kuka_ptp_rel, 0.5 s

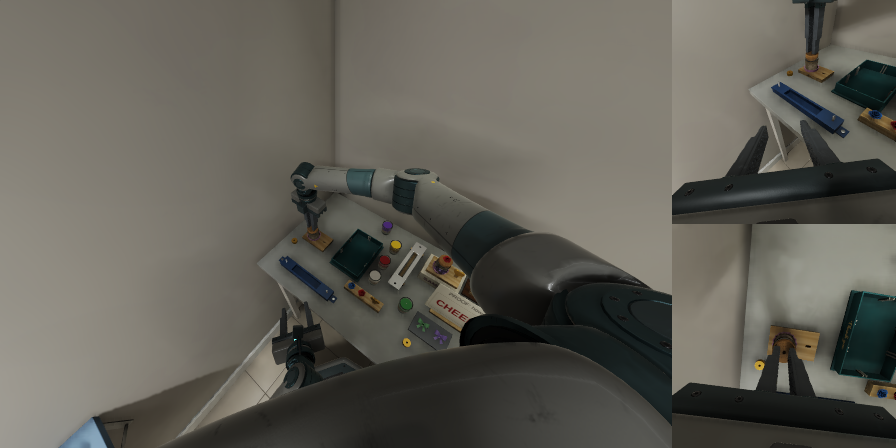R joints 64 15 -84 65 -113 78 -75, 683 -88 87, 0 -1 -100, -81 -59 0, 16. L joints -14 15 -58 121 -51 -71 62, 373 39 78, 81 0 -58, 0 -100 0, 60. Torso joints 918. Base. Camera 127 -22 816, 58 -18 -79, -29 -96 0

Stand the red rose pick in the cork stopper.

R: PTP_REL {A1 0.02, A2 -0.02, A3 -0.13, A4 0.16, A5 -0.20, A6 0.05, A7 0.26}
R: GRIP(55.5)
